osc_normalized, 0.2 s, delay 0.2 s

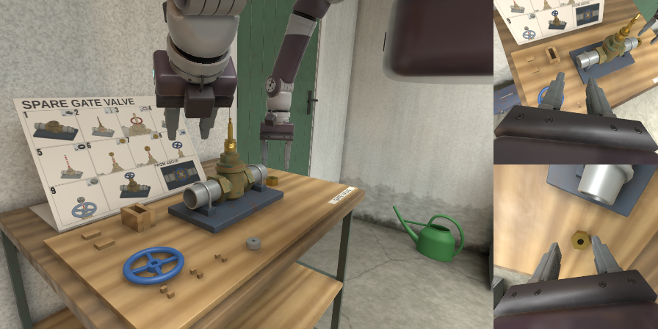R 492 -198 78, -3 6 -100, 85 52 0, 54. L 389 209 235, 60 -36 -71, -52 -85 -1, 38. Base. Camera 46 492 297, 60 -75 -26, -78 -63 2

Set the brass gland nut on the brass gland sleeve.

[0.016, 0.002, -0.018, -0.023, -0.010, 0.063, -0.14, 0.000, 0.000, 0.000, 0.000, 0.000, 0.000, 0.19, 0.000, 0.000, 0.000]
